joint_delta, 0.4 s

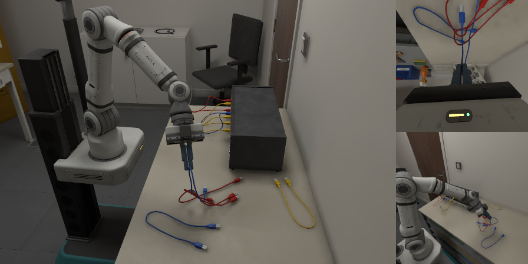R joints 27 8 116 -58 35 -93, 485 -340 191, 22 -66 -72, 95 32 0, 2. Torso joints 370. Base. Camera 629 -1067 745, -13 85 -51, 99 15 -1

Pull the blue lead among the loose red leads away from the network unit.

R554545367824612196498
